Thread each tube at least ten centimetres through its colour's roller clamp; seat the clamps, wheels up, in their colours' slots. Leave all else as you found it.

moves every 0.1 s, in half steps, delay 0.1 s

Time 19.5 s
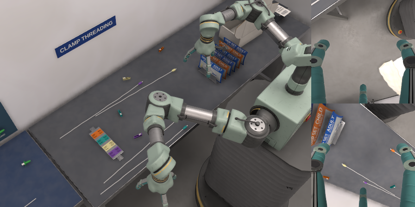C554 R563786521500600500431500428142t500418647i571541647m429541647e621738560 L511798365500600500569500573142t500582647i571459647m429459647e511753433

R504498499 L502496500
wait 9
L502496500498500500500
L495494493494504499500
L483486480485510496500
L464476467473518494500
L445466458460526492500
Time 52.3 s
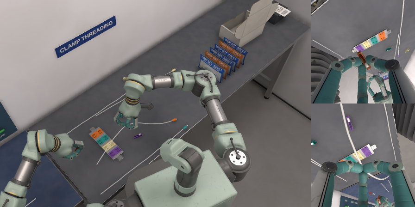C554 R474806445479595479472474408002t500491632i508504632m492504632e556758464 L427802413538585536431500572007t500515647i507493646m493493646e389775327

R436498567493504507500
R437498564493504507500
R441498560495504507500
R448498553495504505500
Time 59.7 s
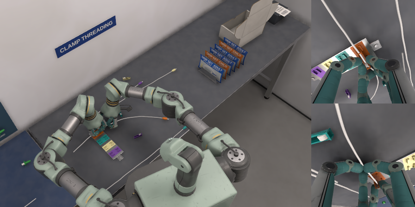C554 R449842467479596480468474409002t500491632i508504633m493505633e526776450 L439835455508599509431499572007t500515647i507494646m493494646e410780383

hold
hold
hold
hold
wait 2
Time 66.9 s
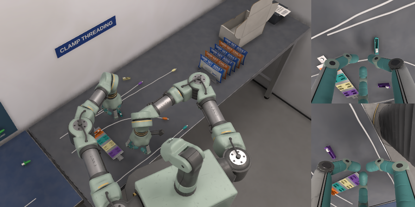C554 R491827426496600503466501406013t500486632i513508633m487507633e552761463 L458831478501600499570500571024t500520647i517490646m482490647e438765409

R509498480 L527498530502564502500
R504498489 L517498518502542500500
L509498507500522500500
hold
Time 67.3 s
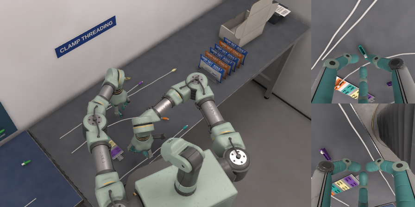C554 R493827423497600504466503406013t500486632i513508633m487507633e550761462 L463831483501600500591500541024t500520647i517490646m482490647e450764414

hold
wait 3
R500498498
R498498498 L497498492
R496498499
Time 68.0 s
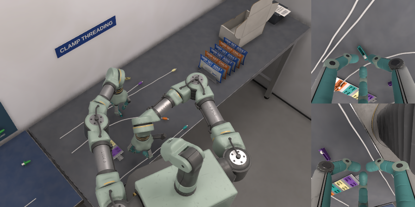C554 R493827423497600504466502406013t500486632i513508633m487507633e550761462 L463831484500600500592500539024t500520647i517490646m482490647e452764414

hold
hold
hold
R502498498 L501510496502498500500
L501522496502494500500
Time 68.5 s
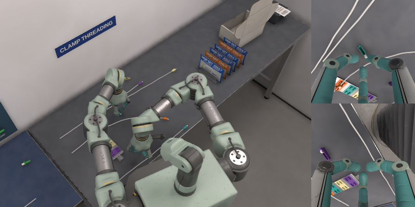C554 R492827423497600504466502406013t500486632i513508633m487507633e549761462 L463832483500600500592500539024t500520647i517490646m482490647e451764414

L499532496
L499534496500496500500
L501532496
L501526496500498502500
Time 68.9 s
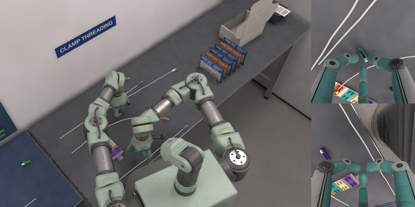C554 R493827423497600504466502406013t500486632i513508633m487507633e549761462 L462836483501600500591499541024t500520647i517490646m482490647e451768414

hold
hold
hold
hold
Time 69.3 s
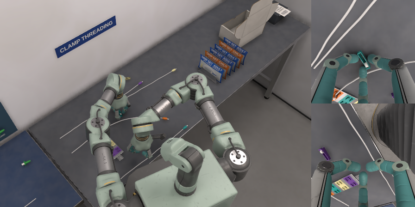C554 R493827423497600504466502406013t500486632i513508633m487507633e549761462 L463840484500600500591500542024t500520647i517490646m482490647e452770414

Lt500495500i496502500m505503500
hold
Lt500495500i496502500m505503499
Lt500495500i496503500m505503499
Lt500500499i496503500m501501500
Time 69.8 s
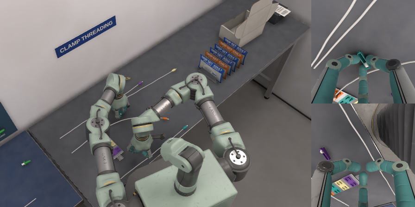C554 R493827423497600504466502406013t500486632i513508633m487507633e549761462 L462840484500600500591500542015t500515647i513492647m487492647e452770414

Lt500501500i495503500
Lt500498499i499501499m501501499
Lt500493498i497502498m505503498
Li498502498
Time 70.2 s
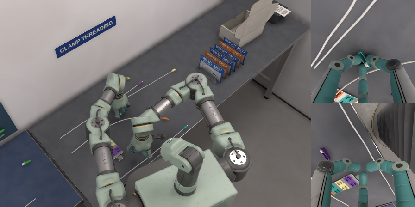C554 R493827423497600504466502406013t500486632i513508633m487507633e549761462 L462840484500600500591500542012t500516647i510493647m488493647e452770414

Li498503498m503504498
Lt500496498i498504498
hold
hold
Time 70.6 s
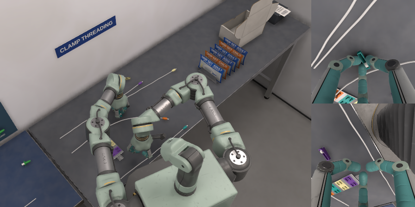C554 R493827423497600504466502406013t500486632i513508633m487507633e549761462 L462840484500600500591500542010t500515647i510493646m490493646e452770414

R496506490 L501482496
R493516481500498500500 L501464494t500495498i497503499m502502499
R487528468500496500500 L495440483502492498500e464474489
R484534462 L489428467503480495500
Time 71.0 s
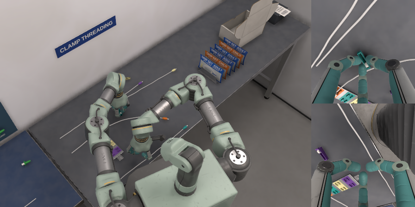C554 R492829420497600503467502406013t500486632i513508633m487507633e547763461 L463836483500600500590500543010t500515647i509493646m491493646e450767414

R484530464502496500500 L479432443507462491500
R487524472 L473444421508448487500
R493514481 L467454404509436482500
L465456390509428478500
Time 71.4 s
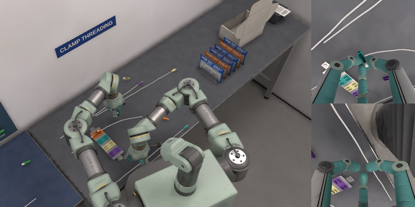C554 R489834416497600504469503405013t500486632i513508633m487507633e542766460 L459826474505600505578493562009t500515647i509493646m491493646e434763407

L461458383508422474500
L461456379506418471500i498503498m502504498e386534382
L459458379503418469500e399538374
L459458379499418468500e413538370
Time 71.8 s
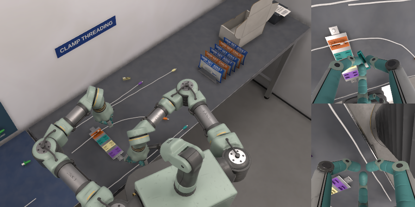C554 R489835415497600504469503405013t500486632i513508633m487507633e541767459 L452819454515598515540480589009t500515647i509493646m491493646e411766388

L459458379497420466500e427536370
L461458381496422464500e436532362
L461458381494422462500e448528360
L459456381492424461500
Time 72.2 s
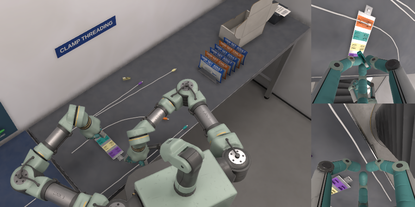C554 R489835415497600504469503405013t500486632i513508633m487507633e541767459 L445812434525594525489477597009t500515647i509493646m491493646e396772364

L462458387490428461500
L466462396490434461500
L472468413491446467500
L480476434492460475500
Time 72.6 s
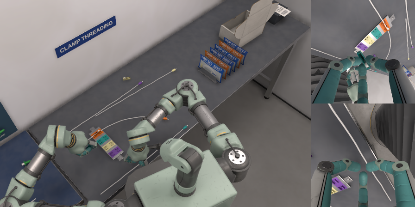C554 R489835415497600504469503405013t500486632i513508633m487507633e542767459 L438805415534588533446490583009t500515647i509493646m491493646e390775338

L487482457493474483500
L494488473496484488500
L498492484497492494500
hold
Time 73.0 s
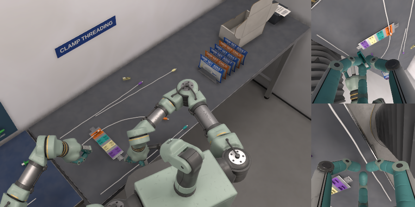C554 R489835415497600504469503405013t500486632i513508633m487507633e542767459 L435802407538585536432499573009t500515647i509493646m491493646e389774323

hold
L502496500500500500500
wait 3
L504498499
R504498499 L506498501
hold
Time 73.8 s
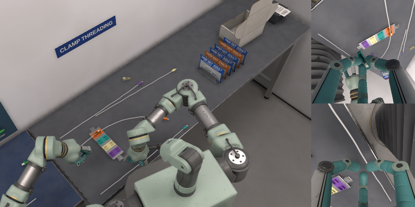C554 R489835415497600504469503405013t500486632i513508633m487507633e542767459 L435802407538585536432500573009t500515647i509493646m491493646e389773323

L504498501
hold
hold
R502510500498500500500
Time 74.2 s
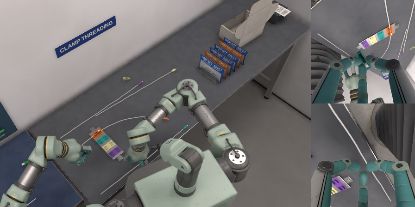C554 R489835415497600504469503405013t500486632i513508633m487507633e542767459 L436802407538585536432500573009t500515647i509493646m491493646e389774324

R502522502496502499500
R502536502493504497500
R500542502493504495500
R500540500
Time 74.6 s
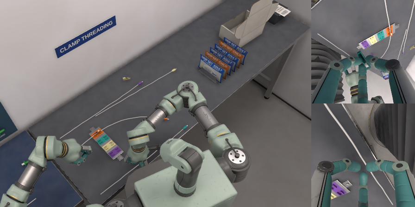C554 R489840415499600501467501406013t500486632i513508633m487507633e543771459 L436802407538585536432500573009t500515647i509493646m491493646e389774324

R502532500
hold
hold
R502500500
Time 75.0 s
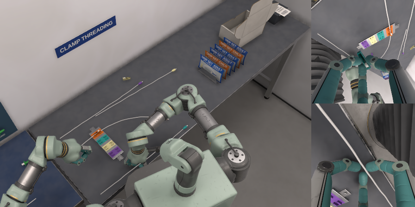C554 R489844415500600500467500406013t500486632i512507632m488507633e543774459 L436802407538585536432500573009t500515647i509493646m491493646e389774324

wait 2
Rt500505500i496497500m504497500
Li499503499m502502499
Rt500501500i500499500m501499500
Rt500502499i497498498m503498498
Rt500503498i495497497m505497497
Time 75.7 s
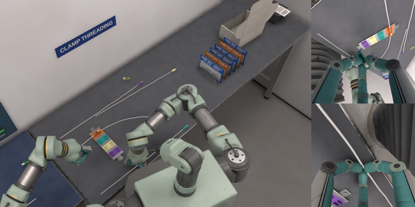C554 R489844415500600500467500406005t500490632i510505632m491505632e543775459 L435802407538585536432500573009t500515647i509493646m491493646e389774324

Rm505497497
hold
Rt500503499m504498498
Ri496498498
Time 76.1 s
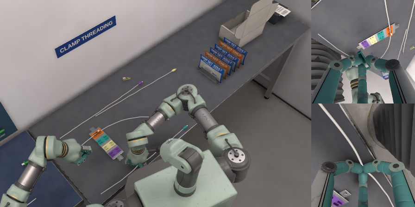C554 R489844415500600500467500406001t500491631i508504631m493504631e543775459 L436802407538585536432500573009t500515647i509493646m491493646e389774324

hold
hold
Rt500502499i496499498m503498498
Ri497499499m502499499
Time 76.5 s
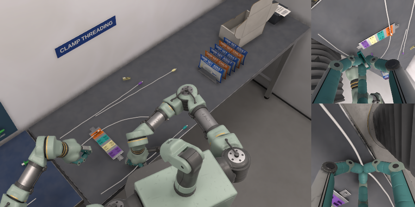C554 R489844415500600500467500406001t500492632i508504632m493504631e543775459 L436802407538585536432500573009t500515647i509493646m491493646e389774324

R502488500t500501500i498500499
R502476500m501499499
R500456502496500503500m501500500
R501442504495500505500i499500500
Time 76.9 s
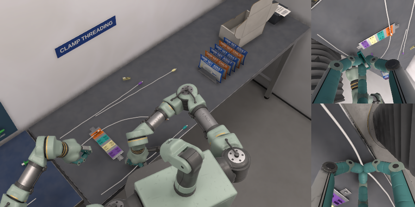C554 R489843415500600500467500406001t500492632i508504632m492504632e543774459 L435802407538585536432500573009t500515647i509493646m491493646e389774324

R497428509491500509500m501500500
R496418513490500512500
R494408515486500514500
R495402517486500514500 Li498503498m501504498
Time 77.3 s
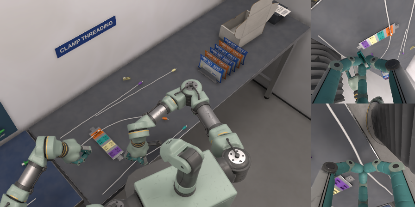C554 R488832417495600496467494406002t500492632i508504633m492504632e547768461 L436802407538585536432500573009t500515647i509493646m491493646e389774324

R490400524484500517500t500500501
R483404531484502517500
R471418547484502517500 Li498503499m502503499
R463436558486502514500
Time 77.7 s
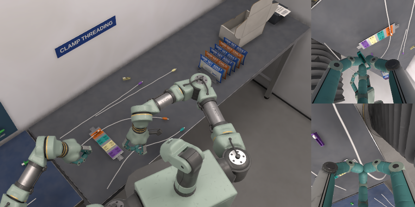C554 R486815420486598487468483407002t500492633i508504633m492504632e554762464 L436802407538585536432500573009t500515647i509493645m491493645e389774324

R454458570488500512500
R451476574491500509500
R449488577493500509500
R447494577493502507500
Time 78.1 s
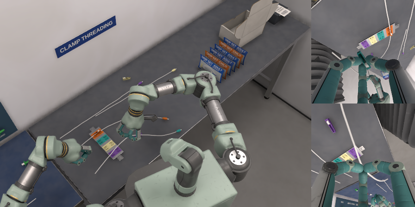C554 R478806431479595479469473409002t500492633i508504633m492504633e557760464 L436802407538585536432500573009t500515647i509493646m491493645e389774324

R449498577493502507500
R449500577493502507500
R453500574495500507500
R454498568495500507500
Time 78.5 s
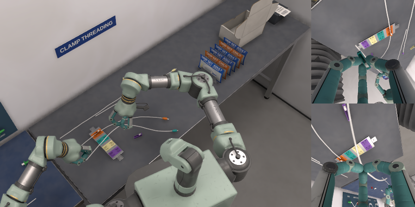C554 R468806445475593475470468410002t500492633i508504633m492504633e553760463 L435802407538585536432500573009t500515647i509493646m491493645e389774324

R463496558497500507500
R469496547497502507500
R477496534
R486498525
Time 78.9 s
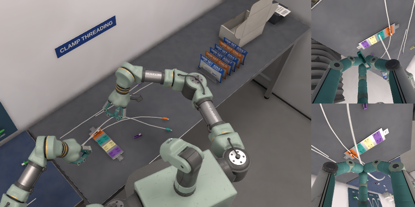C554 R461806456472592472471464411002t500492633i508504633m492504633e547760461 L435802407538585536432500573009t500515647i509493646m491493645e389774324

R492498513498500502500
hold
hold
hold
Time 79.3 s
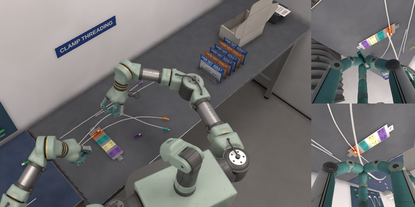C554 R458806459470591471471463412002t500492633i508504633m492504633e544760460 L435802407538585536432500573009t500515647i509493646m491493645e389774324

hold
hold
hold
L492504501500498502500
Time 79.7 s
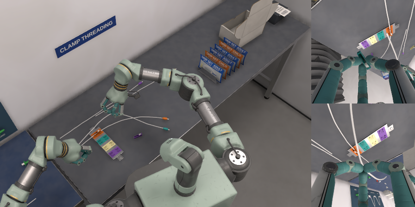C554 R458806459470591471471463412002t500492633i508504633m492504633e544760460 L436802407538585536432500573009t500515647i509493646m491493645e389774324

L480514503499496506500
L460528504498494510500
L444540505496492515500
L430550507495488517500
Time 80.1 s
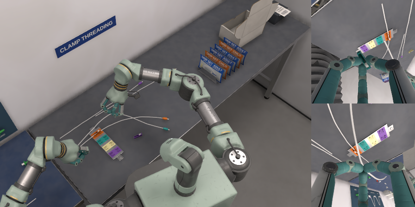C554 R458806459470591471471463412002t500492633i508504633m492504633e544760460 L431806408534587536430498571009t500515647i509493646m491493645e389774323

L427554509495488519500
L440546516497488519500
L459532523499490516500
L488512526
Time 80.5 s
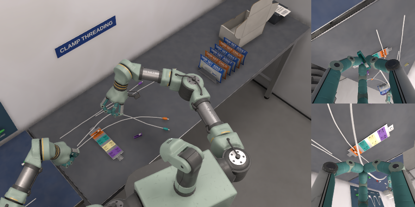C554 R458806459470591471471463412002t500492633i508504633m492504633e544760460 L418815410522591536426492567009t500515647i509493646m491493645e389775322

L506498525
L515492516
hold
hold
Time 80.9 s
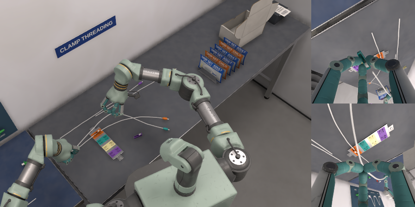C554 R458806460470591471471463412002t500492633i508504633m492504633e544760460 L418816414519591536425490565009t500515647i509493646m491493645e389776326

L502496500
hold
L502496502
L507496505
L510492511500502500500
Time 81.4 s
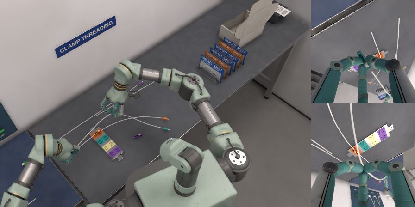C554 R458806459470591471471463412002t500492633i508504633m492504633e544760460 L418815414519591536425490565009t500515647i509493646m491493645e389776326

L512488514
L515484516
L516484514
L516482514
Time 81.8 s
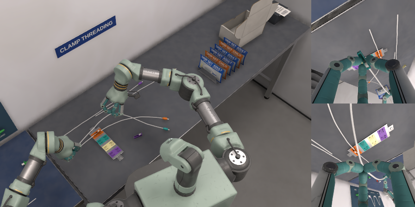C554 R458806460470591471471463412002t500492633i508504633m492504633e544760460 L420814417519591536425490566009t500515647i509493646m491493645e389776331

L519480515
L521478517498500502500
L524478523
L526478524496500503500
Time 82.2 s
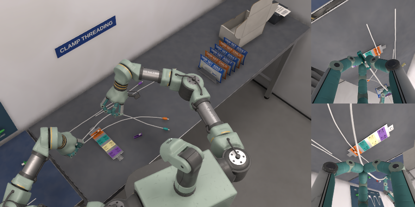C554 R458806459470591471471463412002t500492633i508504633m492504633e544760460 L423811420519592535425490566009t500515647i509493646m491493645e389776334

L529480528
L529480528
L528480524
L525482520
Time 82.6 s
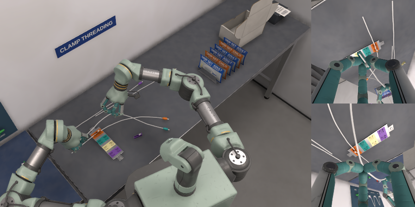C554 R458806460470591471471463412002t500492633i508504633m492504633e544760460 L428807425518592534426490566009t500515647i509493646m491493645e391775344

L516488514
L509492507
hold
Li499504498m502502499
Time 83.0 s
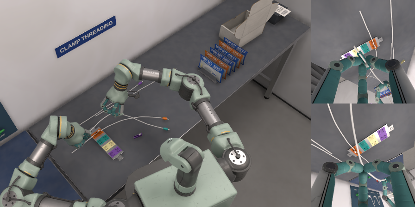C554 R458806460470591471471463412002t500492633i508504633m492504633e544760460 L430806427518592534426490566009t500515647i509493646m491493645e391774346

hold
L504498499
R504500499 L507500503502500500500i498503499m501503499
R504506497502500500500 L509504507
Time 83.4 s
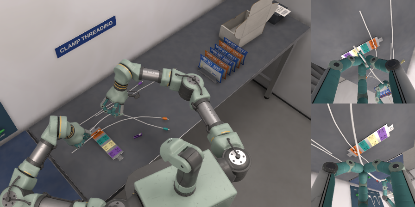C554 R458806459470591471471463412002t500492633i508504633m492504633e544760460 L430806427518592534426490566009t500515647i509493645m491493645e391774346

R504514497 L516510514
R502524498502500498500 L521516519
R502532498502500498500 L528526526500504500500
R502540498504500497500 L533532531
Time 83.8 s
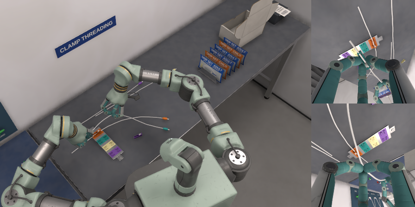C554 R458810459471592472471464411002t500492633i508504633m492504633e544762460 L433809430519592535426490566009t500515647i509493646m491493645e392776350

R502546498504500497500 L538538537500502500500
R501550496504500497500 L542542538498496500500
R499552496503500495500 L540546538496490503500
R499554496505500495500 L541546540494488503500
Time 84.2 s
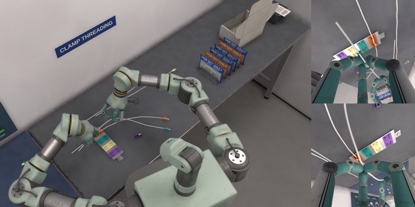C554 R458818459473592474470466411002t500492633i508504633m492504633e543765460 L438816436519592534426491566009t500515647i509493646m491493645e395780356

R499556496 L538546539489496508500
R501556496506500497500 L534542539481504511500
R501556496504500497500 L530540534476512514500
R502554498503502495500 L525538530476514516500
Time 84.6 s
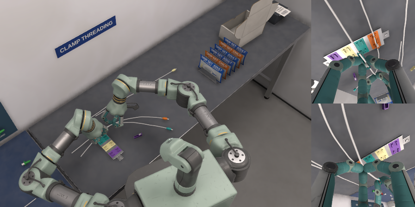C554 R457828459475594476470469410002t500492633i508504633m492504633e542770459 L444824443514595527425493566009t500515647i509493646m491493645e400783366

R502550498503502495500 L517538520478512514500
R499544496504500497500 L510536513481510509500
R499538496504500497500 L505530507485508506500
R501532496 L503524504488506504500
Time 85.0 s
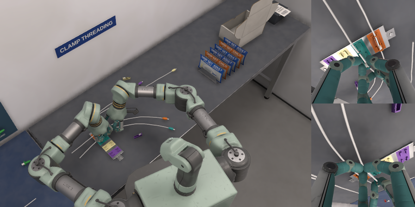C554 R457837459477595478468471410002t500492633i508504633m492504633e540775457 L447832446509599513430497572009t500515647i509493646m491493645e406781378

R502522498 L505516503490504504500
R504514497502500500500 L502512502
hold
L502500498498500500500
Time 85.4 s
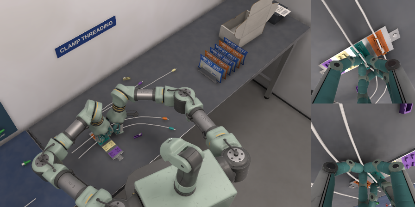C554 R457842458478595479468473409002t500492633i508504633m492504633e539777456 L447835447507599507432500573009t500515647i509493646m491493645e408781381

R502498498 L502498498
hold
hold
L504502497500498502500
Rt500499500i500501500m499500500 L504508497
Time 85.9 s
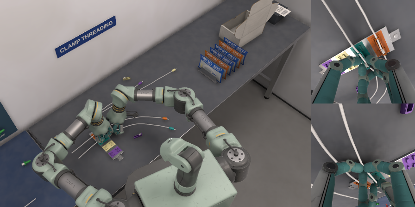C554 R457842458478595479468473409002t500492633i508504633m492504633e539777456 L447835447507600507432500573009t500515647i509493646m491493645e409781381

Rt500496500i503502500m497502500 L503510495498498502500
Rt500494500i504503500m496503500 L501510496
Ri504502500m496503500 L497506496496498503500
L497502494497500505500
